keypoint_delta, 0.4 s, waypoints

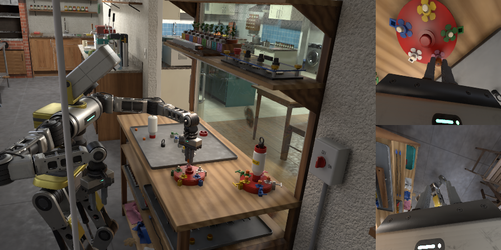R -289 695 1008, 0 100 0, -63 0 -78, 37. L 43 721 1456, 0 100 0, -77 0 64, 16. Base. Camera 796, 2 35 94, 100 -5 0

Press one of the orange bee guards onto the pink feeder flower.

L500511500506499495494499505 B500500500
